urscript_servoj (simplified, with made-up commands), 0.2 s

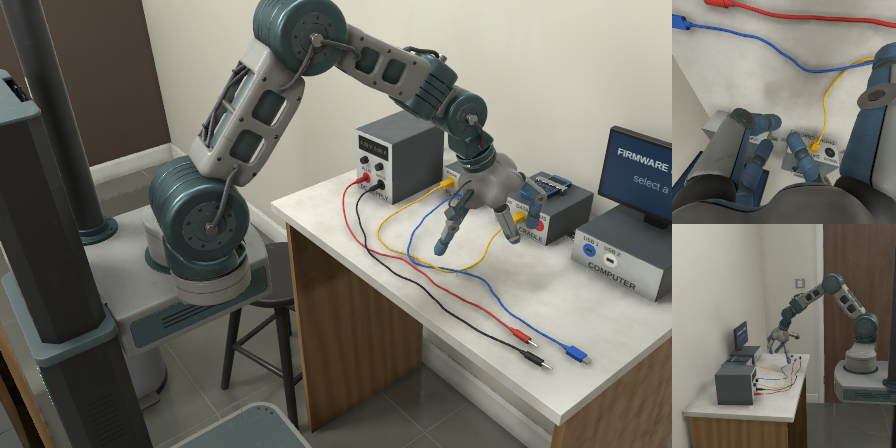R joints 102 -92 31 100 5 24 -68, 532 -279 106, 41 -16 -90, 55 83 10, 17, tips 0 -18 158, 126 0 136, 0 18 157, -35 0 158. Torso joints 581. Base. Camera -217 -859 701, 47 71 -53, 81 -58 -5
servoj([1.7715, -1.6025, 0.5376, 1.7389, 0.0933, 0.4196, -1.1921])
rq_move(228)
set_thumb([0.000, -0.018, 0.158])
set_index([0.126, 0.000, 0.136])
set_middle([0.000, 0.018, 0.157])
set_ring([-0.035, 0.000, 0.158])
set_torso([0.581])
set_base([0.000, 0.000, 0.0000])

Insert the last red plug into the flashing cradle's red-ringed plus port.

servoj([1.7920, -1.6270, 0.5160, 1.7846, 0.1693, 0.3955, -1.0639])
set_base([0.000, 0.000, -0.0003])
